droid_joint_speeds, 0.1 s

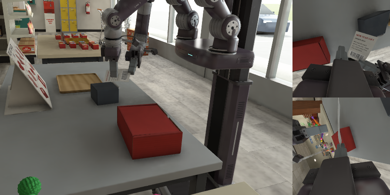R joints -21 39 22 111 -46 -55 93, 448 106 178, 38 78 -50, -16 -48 -86, 0. L joints 3 39 24 65 11 56 -29, 539 180 189, -6 -16 -98, -33 -93 17, 0. Torso joints 762. Base. Camera 719 1209 472, -28 -90 -34, -96 28 4

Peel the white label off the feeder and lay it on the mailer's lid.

[-0.01, -0.01, 0.00, 0.01, 0.02, 0.00, -0.01, 1.00, 0.01, 0.00, -0.03, 0.06, 0.01, -0.02, -0.02, 1.00, 0.000, 0.000, 0.000, 0.00]
